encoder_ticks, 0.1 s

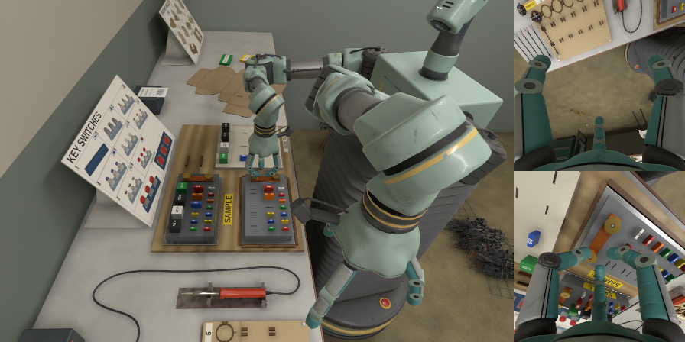R joints 81 22 -78 111 -139 125 142, 435 -55 92, 0 0 -100, 15 99 0, 28, tips 0 -23 146, 18 12 146, -18 11 146. L joints 114 -9 75 86 -59 -141 61, 430 439 353, 0 0 -100, 0 -100 0, 142, tips 0 82 147, 71 -41 147, -71 -41 147. Torso joints 306. Base. Camera 617 605 754, -17 -69 -70, -98 21 4
2972,2301,1155,3306,466,3472,3660,28,0,-23,146,18,12,146,-18,11,146,3348,1940,2897,3026,1378,441,2742,142,0,82,147,71,-41,147,-71,-41,147,306,0,0,2048

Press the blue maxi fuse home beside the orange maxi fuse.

2977,2408,1155,3308,487,3449,3583,31,0,-24,147,20,12,146,-20,12,146,3348,1940,2897,3026,1378,441,2741,142,0,82,147,71,-41,147,-71,-41,147,306,0,0,2048
